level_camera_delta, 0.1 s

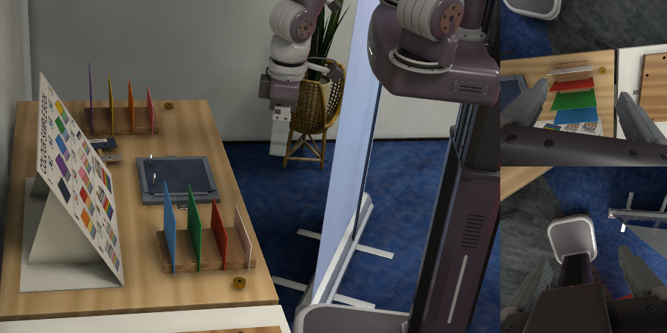R 174 751 1948, 0 100 0, 8 0 100, 94. L 115 701 1379, 0 100 0, -9 0 -100, 94. Base. Camera 996, 4 49 87, 100 -9 0

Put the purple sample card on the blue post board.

R500500500
